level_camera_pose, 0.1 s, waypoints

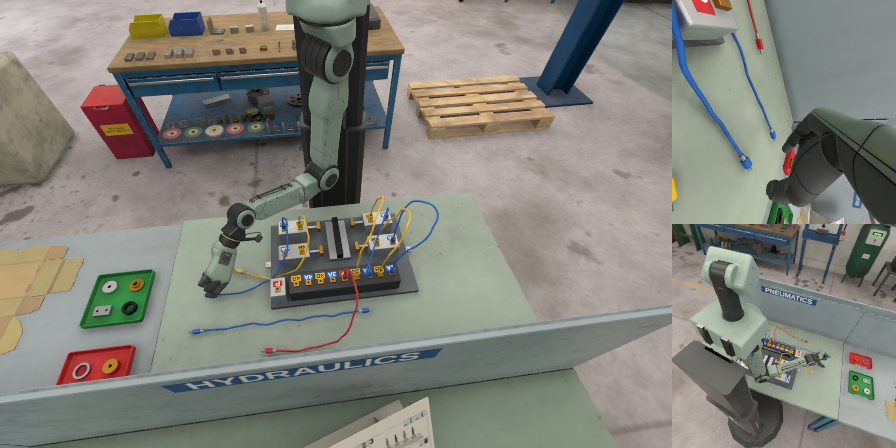R -427 945 491, -66 75 -10, 12 -3 -99, 33, tips 20 20 149, 20 92 150, 8 52 90, -13 49 79. Base. Camera 1033, -1 79 62, 100 1 0
R393736373434575490512497401033t500500500i500500500m500500500r500500500 B500500500

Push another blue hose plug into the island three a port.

R393745373434575490512497401025t500507500i500495501r500500499
